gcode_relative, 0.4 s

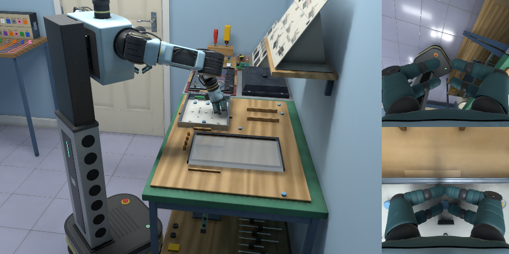R 536 -212 25, 29 -28 -91, -70 -71 -1, 0, tips 19 -7 108, 19 7 108, -19 11 108, -19 -12 108. L 372 290 113, 0 0 -100, 86 -51 0, 15, tips 19 16 109, 19 -15 109, -19 -15 109, -19 16 109. Base. Camera -547 -1335 777, 54 69 -47, 79 -61 2

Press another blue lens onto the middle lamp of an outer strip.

T1 G91 G1 X0.0 Y0.0 Z0.0 A0.0 B0.0 C0.0 S27.1
T1 M100 (thumb) 0.0 -14.8 1.0
T1 M100 (index) 0.0 15.0 1.6
T1 M100 (middle) 0.0 13.7 2.0
T1 M100 (ring) 0.0 -13.0 1.9
T2 G91 G1 X0.0 Y0.0 Z0.0 A0.0 B0.0 C0.0 S14.9
